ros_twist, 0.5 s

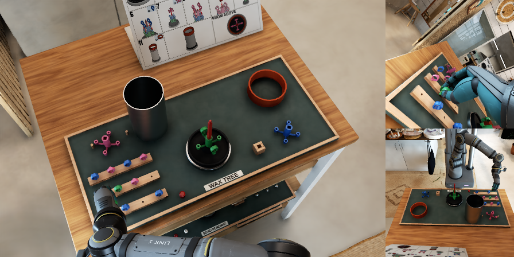R 438 276 76, 20 -18 -96, 98 -2 20, 2, tips 13 32 104, 20 48 105, 6 45 105. Base. Camera 103 209 968, 43 -19 -88, -41 -91 -1

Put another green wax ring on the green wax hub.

twist: {linear: {x: 0.054, y: -0.229, z: 0.028}, angular: {x: 0.00, y: 0.00, z: 0.01}}
gripper: {position: 0.000}
thumb: {thumb_x: 0.000, thumb_y: 0.004, thumb_z: -0.002}
index: {index_x: -0.002, index_y: -0.002, index_z: -0.002}
middle: {middle_x: -0.002, middle_y: -0.006, middle_z: -0.003}
cmd_vel: {linear: {x: 0.000, y: 0.000}, angular: {z: 0.000}}
